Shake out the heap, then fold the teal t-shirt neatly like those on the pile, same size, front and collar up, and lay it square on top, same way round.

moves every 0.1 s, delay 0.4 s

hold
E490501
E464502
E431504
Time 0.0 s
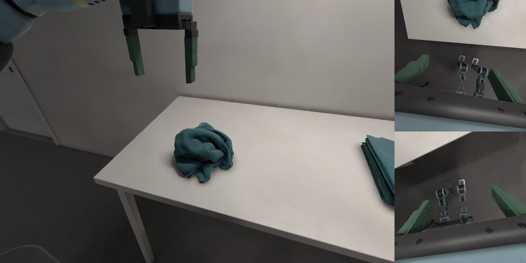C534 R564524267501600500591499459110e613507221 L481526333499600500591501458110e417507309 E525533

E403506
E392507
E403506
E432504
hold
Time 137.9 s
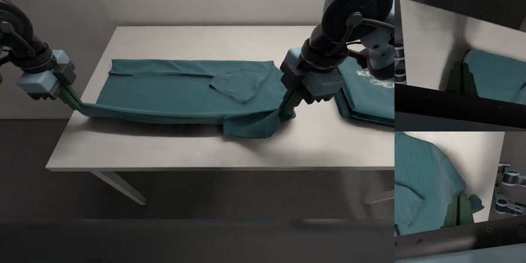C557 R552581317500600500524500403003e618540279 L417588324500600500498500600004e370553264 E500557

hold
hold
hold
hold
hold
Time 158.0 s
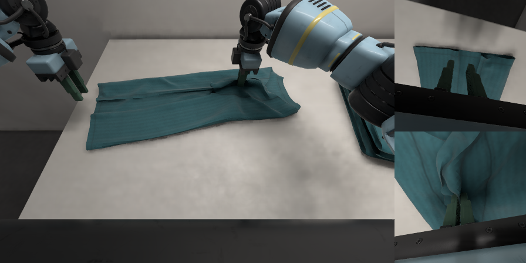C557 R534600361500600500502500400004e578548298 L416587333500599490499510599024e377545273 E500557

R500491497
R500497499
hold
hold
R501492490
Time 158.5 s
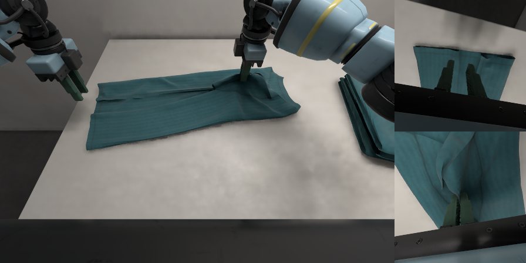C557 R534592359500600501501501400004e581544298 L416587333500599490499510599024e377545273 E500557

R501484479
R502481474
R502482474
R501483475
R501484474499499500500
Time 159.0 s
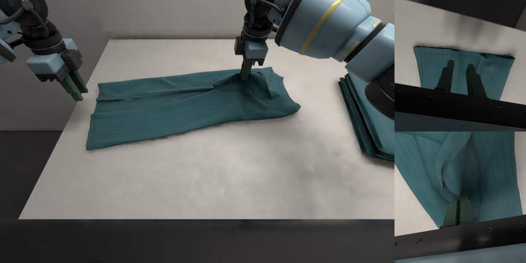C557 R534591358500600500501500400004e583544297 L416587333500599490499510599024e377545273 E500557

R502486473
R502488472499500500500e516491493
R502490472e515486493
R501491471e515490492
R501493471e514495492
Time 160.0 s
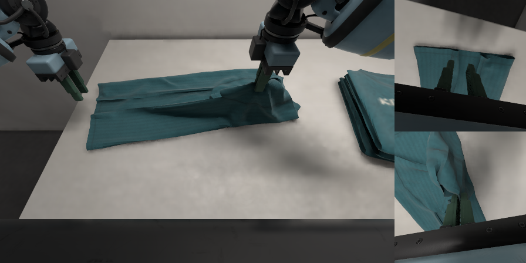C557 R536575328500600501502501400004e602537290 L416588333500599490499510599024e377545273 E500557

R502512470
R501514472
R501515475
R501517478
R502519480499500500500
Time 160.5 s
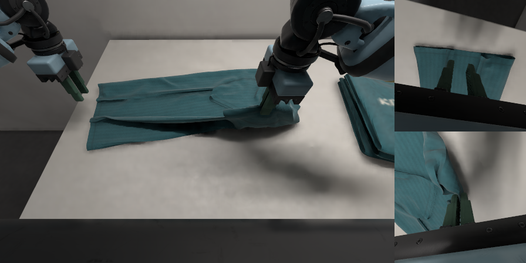C557 R538578313500600501502501400004e609539286 L416588333500599490499510599024e377545273 E500557

R501520482
R501520482e507507495
R501519482
R501519482
R501518484
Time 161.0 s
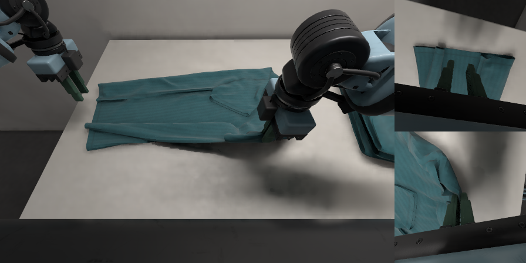C557 R539588299500600500502500400004e613544282 L416588333500599490499510599024e377545273 E500557

R501512490
R500504496
hold
hold
hold
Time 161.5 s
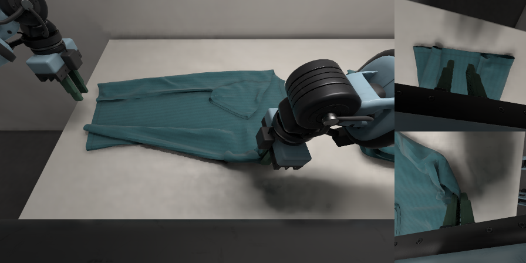C557 R539598289500600500502500400004e616549280 L416587333500599490499510599024e377545273 E500557

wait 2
R500504498 L500500497501500500516
R500509495500500501500 L500501495503500500500
R500511493 L499501494504500500500
R500510494499500500518 L499501494503500500500
R500506497 L500501494503500500500
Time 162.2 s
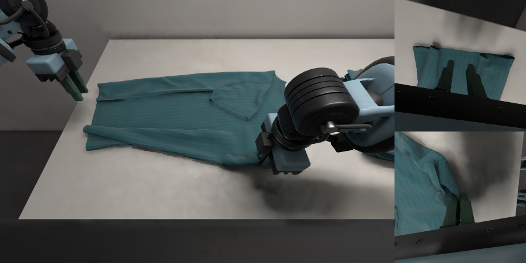C557 R539599288500600500502500400004e616549280 L416587333500599490499510599024e377545273 E500557

R499502499500500500500 L500501494503500500500
L499501494503500500500
L499501494503500500500
L500501492
R501498500500500500508 L500500490
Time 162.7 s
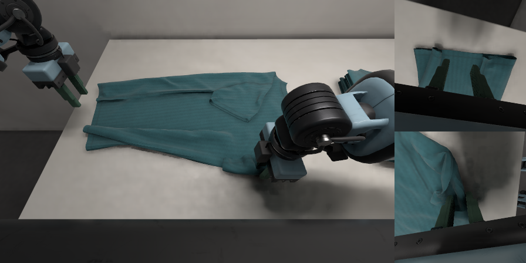C557 R539604286500600500502500400022e616552279 L416588330500600496499504600040e373545269 E500557

R501491500 L500500488
R502484500 L500500488
R502481500 L500500489
R502480500 L500500489
R502480499 L500501488
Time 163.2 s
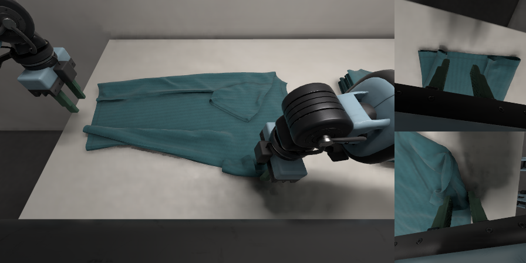C557 R539603286500600500502500400030e616552279 L416588325500600500498500600040e370546265 E500557

R502480499 L501501488
R502480500e502486500 L500500488
R502481500 L500500489
R501489500
R500497500 L500501498
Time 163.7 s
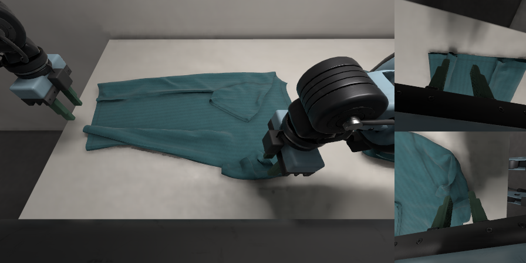C557 R540592286500600500502500400030e617547279 L416589319500600500499500600040e367546261 E500557

hold
R500500500 L500500500
R500500500500501500506
R498502501500508500500 L501501500
R496504503500515500500 L502503500
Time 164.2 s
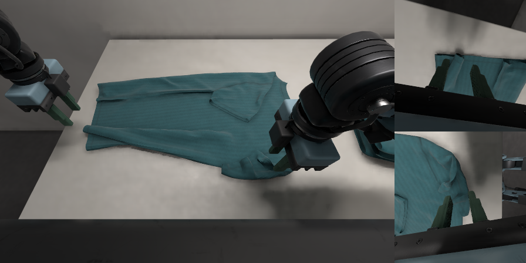C557 R541586286500600500502500400030e617542279 L416589315500600500499500600040e365546258 E500557

R495505504500518500500 L503504500
R495504504500519500500 L503504500
R495504504500519500500 L503504500501500500500
R495505503500519500500 L503504500
R494505503500519500500 L502504500
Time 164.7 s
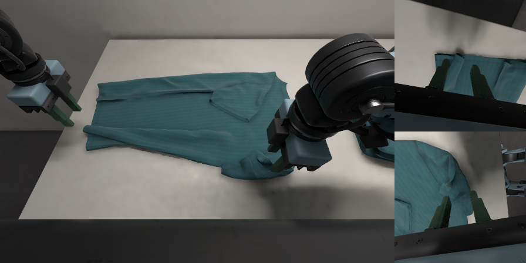C557 R540587286500600500487500401036e617543280 L417590315500600499498501600040e365546258 E500557

R494504504500519500500e493499505 L503503500
R495504504500519500500e494498504 L503503500
R495504504500518500500 L503504500
R495504503500518500500 L503504500
R495505503500519499500 L503504500
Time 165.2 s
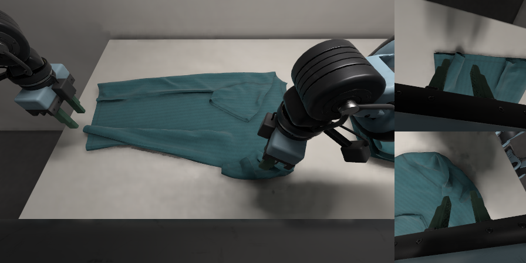C557 R537590288500600500453500412036e614545282 L418592315500600500498500600040e366547259 E500557

R495505504500519499500 L502503500
R495505504500519500500 L502504500
R495504503500518500500 L503504500
R495504503500518500500 L503504500
R495504504500519500500 L503503500
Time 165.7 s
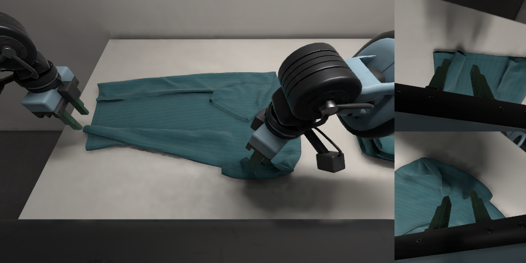C557 R534592290500600500425500434036e611545284 L420594315500600500498500600040e366548260 E500557

R495505504500518500500 L502504500
R497509502500511500500 L501508500
R499513500e501505499 L500511500
R500515500e501504499 L500513500
R500515500 L500513500
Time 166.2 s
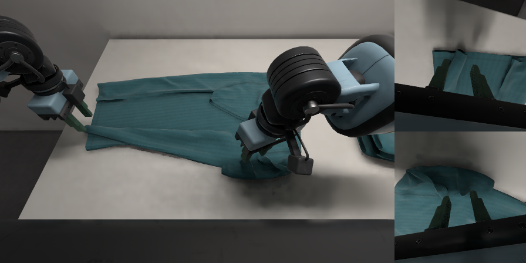C557 R531594292500600500407500464036e608547286 L421596315500600500499500600040e367549260 E500557

R501515500 L500513500
R500513500 L500511500
R500509500 L501507500
L500502500
hold
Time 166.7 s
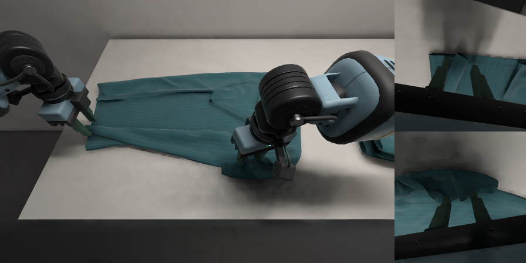C557 R531601292500600500405500470036e608550286 L422601315500600500498500600040e367551260 E500557

R500499500500500500490 L500500500500499500486
R500500500500500500490
R500500500 L500500500500500500500
hold
hold
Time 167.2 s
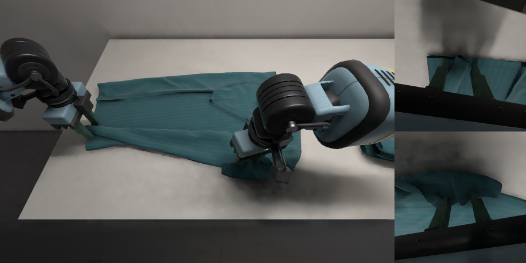C557 R531605292500600500405500470034e608552285 L422604315500600500498500600039e367552260 E500557

R500500500500500500486 L500500500500500500490
L500500500500500500490
L500500500500500500496
hold
R500500500500500500494 L500500500500500500494
R500500500500500500494 L500500500500500500494
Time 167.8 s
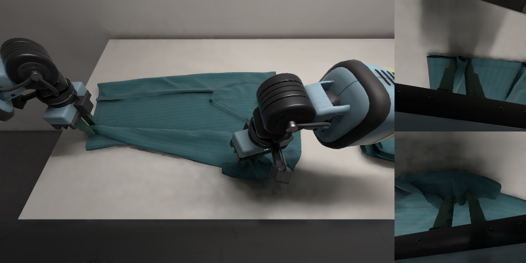C557 R531604292500600500405500470024e608552285 L422604315500600500498500600016e367552260 E500557

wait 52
R500499500 L500500500
R500493500 L500495498
R500486499 L500490496
R500483499 L500488496e497493497
R500483499 L500488496e498493498
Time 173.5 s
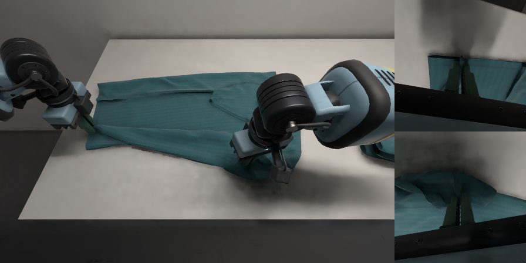C557 R531604292500600500405500470004e608552285 L422604315500600500498500600006e367552260 E500557

R500483499 L500488496e498492499
R500485499 L500489496e498494499
R500490499 L500493497e498498498
hold
hold
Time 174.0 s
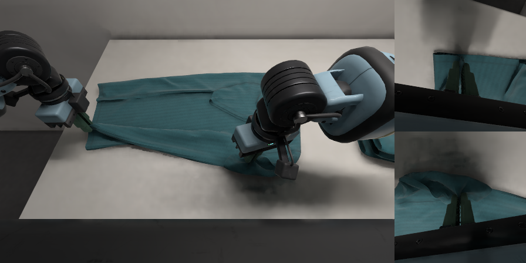C557 R531599292500600500405500470004e608548286 L422600314500600500498500600006e366550259 E500557

hold
hold
hold
R500490499 L500499499
R500479497 L500498497
R500475496 L500497496
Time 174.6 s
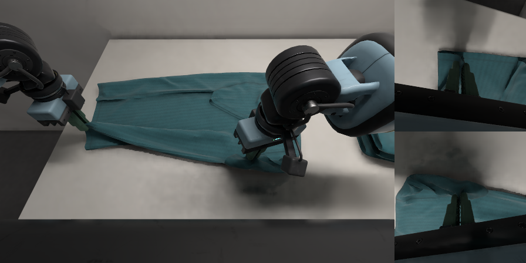C557 R531593292500600500405500470004e608546286 L422597312500600500498500600006e366548259 E500557

R500476497 L500497496
R501476500 L500497496
R501477503 L500497496
R500479508 L499497496
R500482514 L499498496
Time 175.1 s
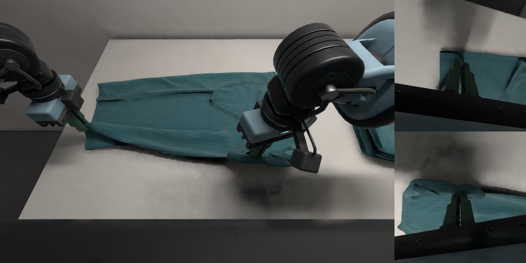C557 R531585290500600500405500470004e608542286 L422596311500600500498500600006e365548258 E500557

R500483519e497487501 L500498496
R500483521 L501498496
R500483522e496484501 L500497497
R500484523e496482501 L500497497
R500484523e494485501 L500497496
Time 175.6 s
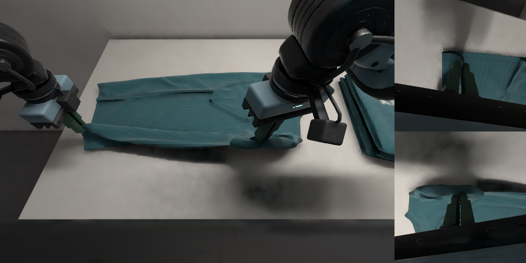C557 R531575294500600500405500470004e607536287 L421594309500600500498500600006e365547257 E500557

R500485521 L500498496
R500491512
R500497504
hold
R500500500
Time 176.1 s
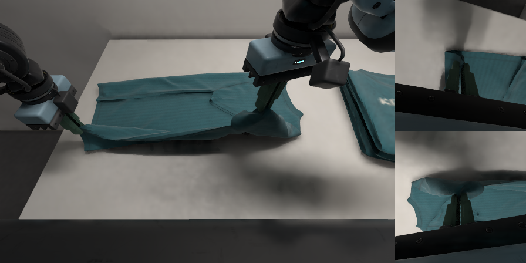C557 R531565307500600500405500470004e604528287 L422593307500600500498500600006e364547256 E500557

hold
R500501508 L500500502
R500503519 L499500505
R499505525 L499500506
R499505526 L500500507
R499504526 L500500507
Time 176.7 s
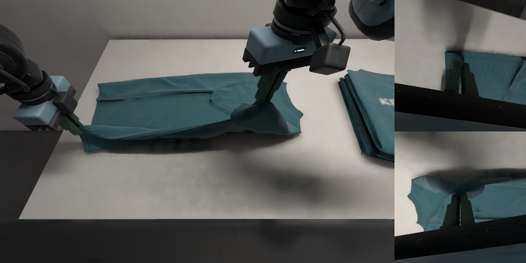C557 R531563309500600500405500470004e603527288 L422593307500600500498500600006e364547256 E500557

R500504526 L499501506
R499505525 L499501506
R499506525501500500500 L500501506
R499509524 L500502506
R500512523 L499503506
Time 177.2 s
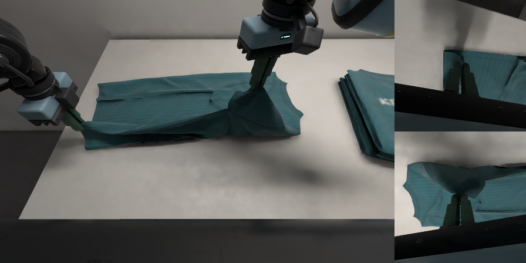C557 R530566322500600499405500470004e599529290 L421593310500600500498500600006e365547257 E500557

R499514522 L499504506
R499515521 L499504506
R500516521 L500504506
R500517521 L500504506
R499518520 L499504505
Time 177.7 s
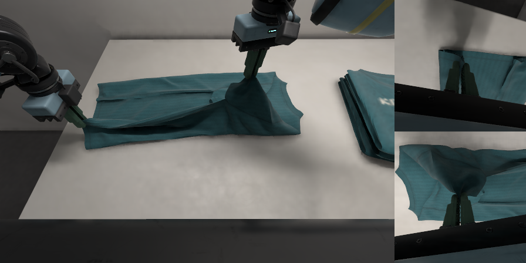C557 R530570335500600500405500470004e593531293 L421594313500600500498500600006e366548259 E500557

R499518519 L499504505
R499518517 L499505505
R500519515 L499506504
R500520512 L499506503
R499521510 L500506503
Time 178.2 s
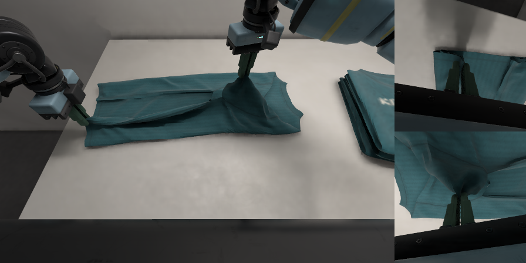C557 R529579346500600499405500470004e587535296 L421596316500600500498500600006e367549260 E500557

R499521510 L500507504
R499521511 L499507504
R500521511 L499506504
R500520510 L499506503
R499515506 L499505502
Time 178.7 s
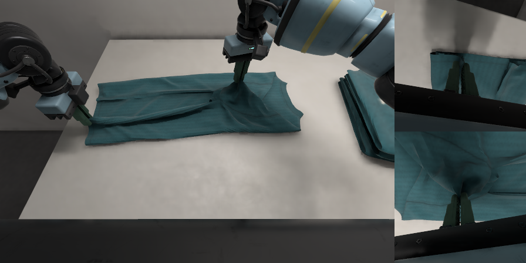C557 R529590354500600500405500470004e582540297 L420599319500600500498500600006e368550261 E500557

R500506503
hold
R500500500
hold
hold
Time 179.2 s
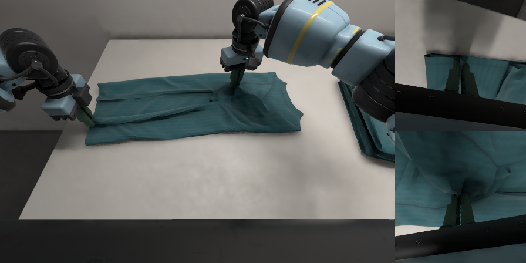C557 R528600358500600499405500470004e577545298 L420602320500600500498500600006e368551262 E500557

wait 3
R502503499 L501500498496500500500
R505505498 L501501495492500500500
R507506499 L501502495490500500500
R507505499500500500520 L501502495490500500520
R504504499
L500500499498501500500
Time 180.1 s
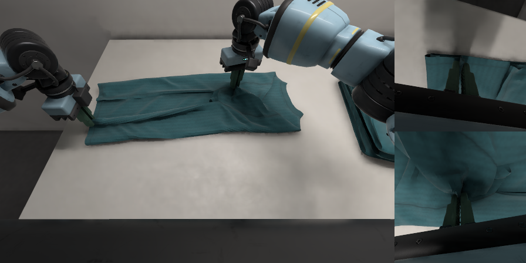C557 R529600358500600500405500470004e578546298 L420603320500600498498502600006e369551263 E500557

L500500499
L500500500500500500500
hold
L500500500
hold
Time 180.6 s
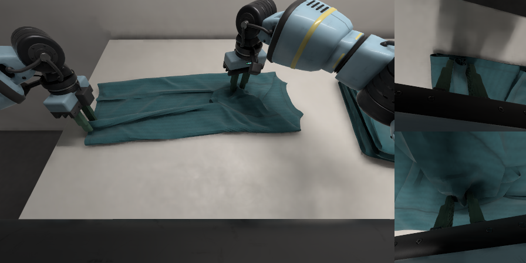C557 R531603358500600500405500470024e580547298 L420603318500599485498515599026e371552266 E500557

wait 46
R500499500 L500500501
R500496500 L500500506
R500492500 L499500512
R500491500 L499499515
R500491500 L499499515
R500491500 L499499514
R500490500500500500506 L499498514501500500504
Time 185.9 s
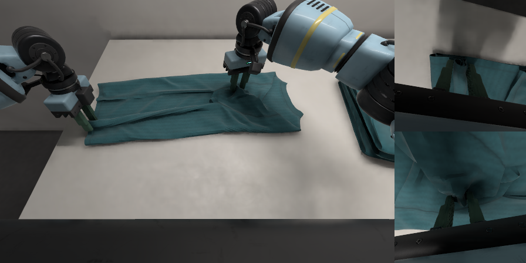C557 R531602358500600500405500470024e580546298 L420603319500599485498515599026e372552266 E500557

R500488500 L499490510503500500500
R500486500 L499481506505500500500
R500485499 L499477505507500500500
R500484499 L498476505507500500500
R501484500 L498477505506500500500e495488496
